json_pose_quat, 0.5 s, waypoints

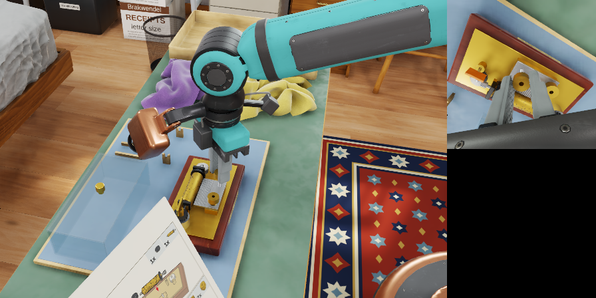R 647 113 94, 0 0 -100, -78 63 0, 20. Camera 429 680 662, 27 -71 -65, -93 -37 2
{"arm": {"position": [0.647, 0.113, 0.094], "rotation": [0.000, -0.430, 0.903, -0.001], "gripper": 0.020}}

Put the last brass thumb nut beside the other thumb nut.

{"arm": {"position": [0.647, 0.113, 0.089], "rotation": [0.000, -0.430, 0.903, 0.000], "gripper": 0.012}}
